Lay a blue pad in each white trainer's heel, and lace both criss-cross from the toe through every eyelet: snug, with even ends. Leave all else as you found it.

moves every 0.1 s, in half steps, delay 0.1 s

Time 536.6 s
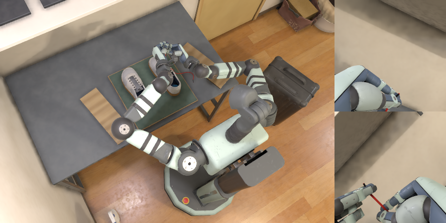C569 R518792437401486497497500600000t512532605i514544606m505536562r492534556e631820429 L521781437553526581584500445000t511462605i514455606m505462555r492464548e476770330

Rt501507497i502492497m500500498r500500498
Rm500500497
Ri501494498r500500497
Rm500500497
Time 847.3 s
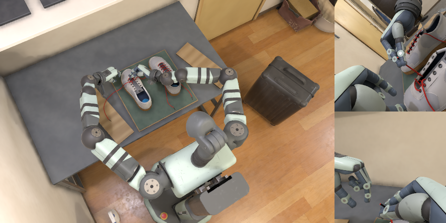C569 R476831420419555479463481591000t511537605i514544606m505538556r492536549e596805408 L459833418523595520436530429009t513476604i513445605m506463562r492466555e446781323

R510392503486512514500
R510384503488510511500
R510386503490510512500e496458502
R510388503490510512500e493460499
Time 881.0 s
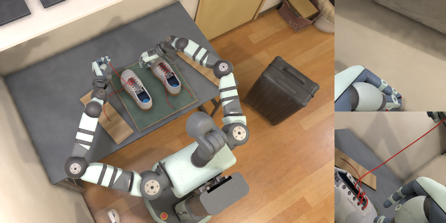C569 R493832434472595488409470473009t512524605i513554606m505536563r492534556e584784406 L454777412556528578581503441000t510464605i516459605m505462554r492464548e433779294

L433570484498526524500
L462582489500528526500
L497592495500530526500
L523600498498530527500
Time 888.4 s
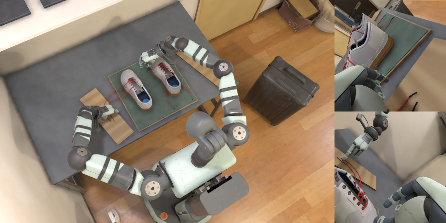C569 R493832434472595488409470473009t512524605i513554606m505536563r492534556e584784406 L450860375500600500419500441059t512509604i512412604m505463562r492466555e436777301

L501500498500492500500t500489490i500512488
L500500497500488500500t500489487i500509489
L498500496500486500500t500490490i501509494
L498500496500484500500t500490494i501510497
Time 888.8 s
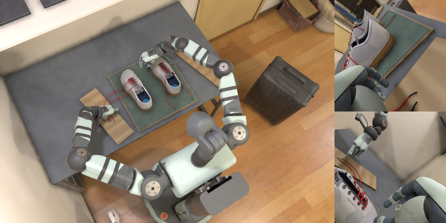C569 R493832434472595488409470473009t512524605i513554606m505536563r492534556e584784406 L449860375500600500423500437036t513495596i512430594m505463562r492466555e435777300

L498502496502482501500t501490498i501510500
L498502496502480501500t501494499i501505500
L498500496500482500500i501505500
L498500496500484500500
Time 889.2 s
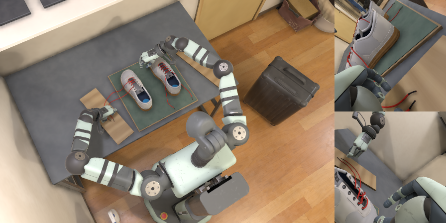C569 R493832434472595488409470473009t512524605i513554606m505536563r492534556e584784406 L449861375500600500431500427019t513484591i514441592m505463562r492466555e434777297

L498502496500484500500t500499500i500502500
L498502496500486500500t500498500
L500500497500490500500t501496500
L501498498500494500500t500499500i500501500
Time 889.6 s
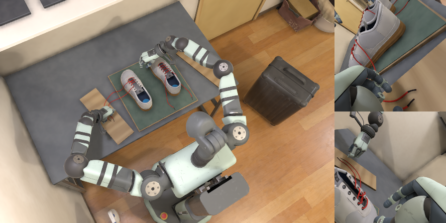C569 R493832434472595488409470473009t512524605i513554606m505536563r492534556e584784406 L448861374500600500440500420016t514482591i514443592m505463562r492466555e434778295

L500498500500496500500t500497499i500504499m500500499r500500499
Lt500498500i500500499m500500501r500499500
Li500499500r500500501
Lr500500501
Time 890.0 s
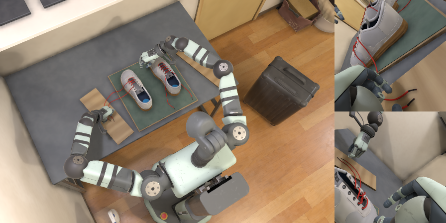C569 R493832434472595488409470473009t512524605i513554606m505536563r492534556e584784406 L448861374500600500442500418012t514479590i515445591m505463562r492466555e433778294

hold
L503502497t500499500i500501500
L501514498
L501530498t500497499i500503499m500500498r500500498
L501540498t500499500i500501500m500501500r500500499
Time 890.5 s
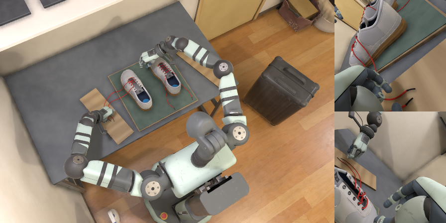C569 R493831434472595488409470473009t512524605i513554606m505536563r492534556e584784406 L448862374500600500442500418011t514478591i514444591m505463563r492466556e433779294

L500542500
L501536498t500498499i500502499m500500499r500500499
L501524498t500499500i500501500m500499500r500500501e498522512
L501510498i500502500r500500501e497514503
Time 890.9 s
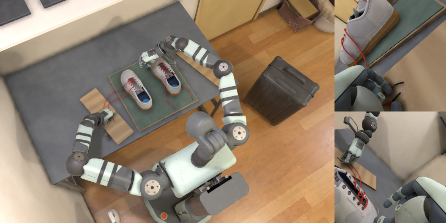C569 R493832434472595488409470473009t512524605i513554606m505536563r492534556e584784406 L447871375500600500442500418008t514475590i515446591m505464562r492466554e433783297

L501506496t500498499i500503500m500500498r500500498
Lt500501500i499499501m500500501r500500501
Lt500498499i500501500m500501500r500500499
Lt501500501i500500502m500500501r500500501
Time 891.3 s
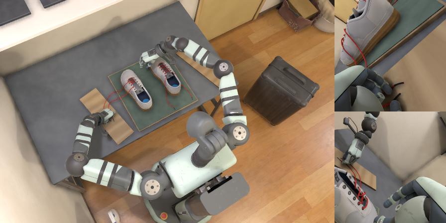C569 R493832434472595488409469473009t512524605i513554606m505536563r492534556e584784406 L448871375500600501442501418007t514474590i515447590m505463562r492466555e433784297

Lt500496501i500503502r500500501
L499504494499500502500r500500501
Lt500496500i500503501
Lt500497500i500498501
hold
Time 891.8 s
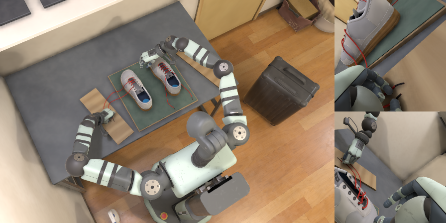C569 R493832434472595488409469473009t512524605i513554606m505536563r492534556e584784406 L448871375500600501442501418002t514471591i515448591m506463562r492466555e433784297

Lt500497500
Lt500497500
Lt500497500
Lt500497500
Lt500497500
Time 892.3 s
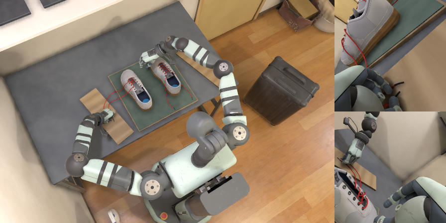C569 R493831434472595488409469473009t512524605i513554606m505536563r492534556e584784406 L447871375500600501442501418000t515467591i515447591m505463562r492466555e433784297

Lt500497500
Lt500497500
Lt500497500
Lt500496500
Lt500500499i500500501
Lt500498498i500503499m500500499r500500499
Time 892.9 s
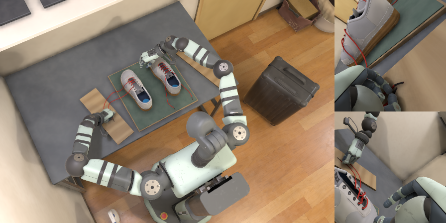C569 R493831434472595488409469473009t512524605i513554606m505536563r492534556e584784406 L447871375500600501442501418000t515461591i515447591m505463562r492466555e433784297

Lt501496497i501506499m500500497r500500497
Lt501495497i501507498
Lm500500497
Lm500500497r500500498
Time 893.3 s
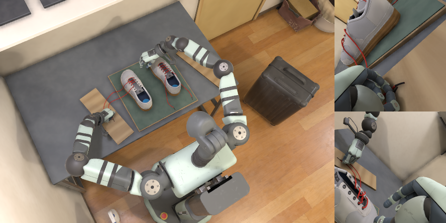C569 R493832434472595488409469473009t512524605i513554606m505536563r492534556e584784406 L448871375500600501442501418000t515458588i515449590m506463559r492466553e433784297

Lr500500498
Lm500500497r500500498
L499502494r500500498
R504496498499502502500 L501494496m500500498r500500498
R504492498495504503500 L501484496498500499500m500500498r500500498
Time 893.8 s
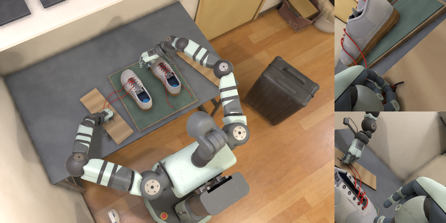C569 R493831434472595488409469473009t512524605i513554606m505536563r492534556e584784406 L448871375500600501442501418000t515459588i515450590m506463556r492466550e433784297

R507486498488508505500 L499464507501494493500r500499498
R513480497482512509500 L498446519504488485500t501496498m500499498
R517476498480514512500 L497432529507482479500
R517474498477516512500 L496424533509480474500r500499499
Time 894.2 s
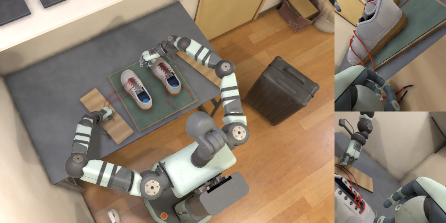C569 R494829433468593482409464480009t512524605i513554606m505536563r492534556e588786407 L447865376505600501446504416000t515459589i515450590m506463553r492465548e433782295

R515472497477516512500 L493424536509478471500t500497498
R515472497477516512500 L493430533507476469500r500499499
R515472497475514511500 L494434529507476469500t500499499i500503499m500500499r500499499
R515474497475516511500 L497438526509476471500t500501500i500501500m500500501r500499500
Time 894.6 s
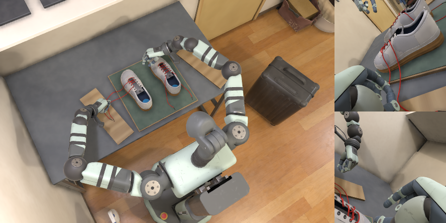C569 R497823433457586472411455497009t512524605i513554606m505536563r492534556e596790408 L446850383524597508461517409000t515459589i515450590m506462553r492464547e432782293

R514472496477516512500e530532501 L498442524509476471500m500501502r500501502
R515474497477516512500 L497444523509476471500m500501503r500501503
R515474497477514512500 L498444522509476471500m500501503r500501503
R514474496477514512500 L498446522509476471500
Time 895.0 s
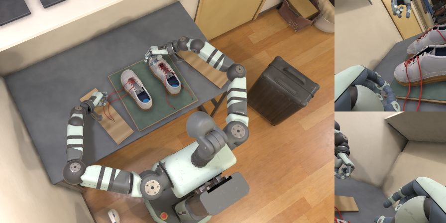C569 R499817433447576463416448515009t512524605i513554606m505536563r492534556e604795407 L446837389542589519482528406000t515461589i515450591m506463554r492465548e431783289

R512472495476516514500 L502446523509476471500m500500502
R511472493474516512500 L505446522509478471500e496518492
R509472495475516511500 L509444523509476471500
R508472494477516512500 L512444523509476471500
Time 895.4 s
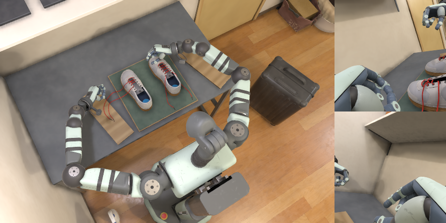C569 R501812432436564458423446534009t512524605i513554606m505536563r492534556e610800406 L447826394555577531504535406000t515461589i515450591m506463557r492465550e431786287

R506474492477516512500 L515442523509476471500
R506474492477516512500 L518442522509478471500r500500501
R504472493477516512500 L522442523509478471500
R502472494477516512500 L525442523509476471500
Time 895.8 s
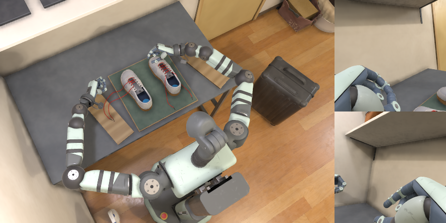C569 R502806431426551456433447551009t512524605i513554606m505536563r492534556e615804405 L450814400564562545527536411000t515461589i515450591m506463557r492465550e430787285

R499472492475514511500 L529440524510476469500
R498472490477514512500 L531440523509476471500
R496470489477516512500 L533442522509476471500
R496470489477516512500e498516499 L535440524509478471500
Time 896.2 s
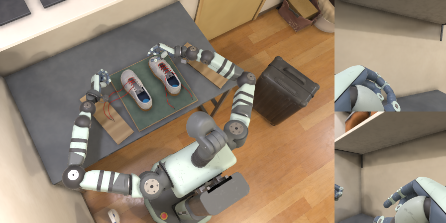C569 R501799429418537457443451567009t512524605i513554606m505536563r492534556e618807404 L455801405567545559549532419000t515461589i515450591m506463557r492465551e430787286

R492470488477516512500e496518499 L536440525509478471500
R490472487475516511500 L536440525507476472500
R487470487475516511500 L539438525509476471500
R486468486477516512500 L539438525509476471500
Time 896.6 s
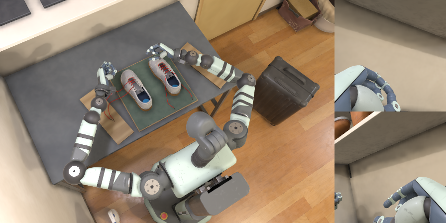C569 R499793428410523462456460580009t512524605i513554606m505536563r492534556e619810403 L462789411564528572568524430000t515461589i515450591m506463557r492465551e431784290

R484468484477516512500 L538440523509476471500e515480548
R482470485477516512500 L538438523509476471500e518478551
R482468485477516512500 L538438523510478472500
R482468485477516512500 L536438522508480475500
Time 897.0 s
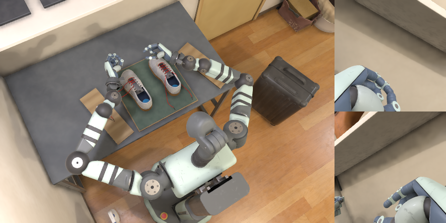C569 R496786425405509470468471591009t512524605i513554606m505536563r492534556e616810404 L470776417555510583582510444000t515461589i515450591m506463557r492465551e434779300

R480466483477516512500 L528444516505484481500
R480468483477516512500 L519448508503490490500
R478468482477516512500 L510460500
R476468482477516512500e452500507 L507468498
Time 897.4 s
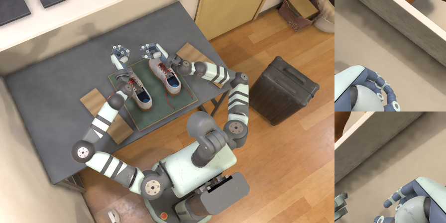C569 R492780423402496480481485597009t512524605i513554606m505536563r492534556e609810405 L476764421546500589589501454000t515461589i515450591m506463557r492465551e440772308

R470470483480514509500e445502507 L504482498
R467474486484510507500 L501494498
R471484491492506504500 L500506497
R477492494 L500514497
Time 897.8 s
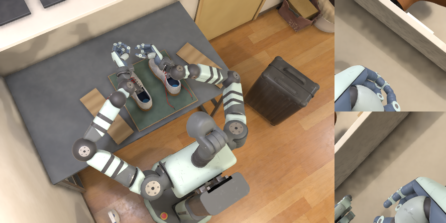C569 R486773421401487491491499600009t512524605i513554606m505536563r492534556e599810407 L476760421546500589589500454000t515461589i515450591m506463557r492465551e441770309

R488496495 L503510497
R497498497
hold
hold
